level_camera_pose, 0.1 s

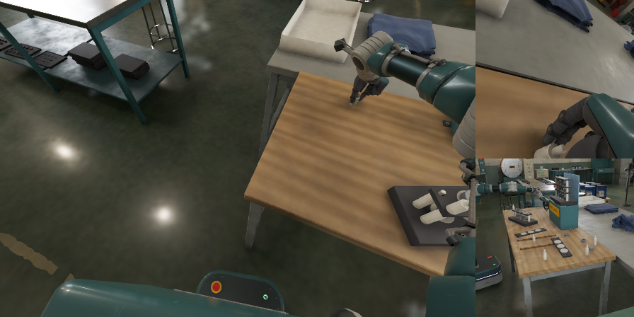R 410 473 564, 1 100 -2, 82 0 58, 14, tips 15 31 124, 24 59 126, 6 61 125, -10 40 65, -21 39 59. Base. Camera 504, 0 84 55, 100 0 0
R603618391501600498582500558014t500500500i500500500m500500500r500500500l500500500 B500500500

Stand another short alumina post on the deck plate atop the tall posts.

R603618391501600498582500558000t501513497i499493498m500496499r500500497l501500497
